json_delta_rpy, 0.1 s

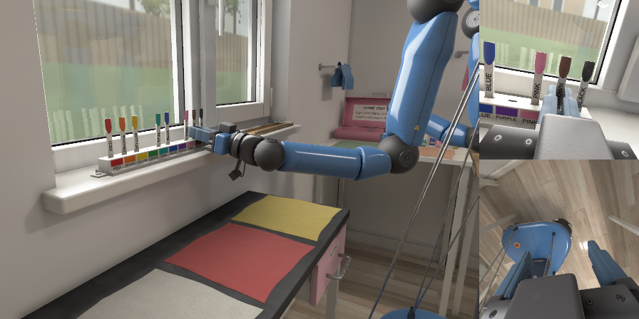R 332 -248 845, 1 5 -100, 6 -100 -5, 87. L 516 571 1031, 94 29 18, 29 -96 0, 11. Base. Camera -218 1093 1163, 71 -66 -23, -68 -73 0

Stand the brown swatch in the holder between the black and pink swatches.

{"left": {"grip": 0.25}}
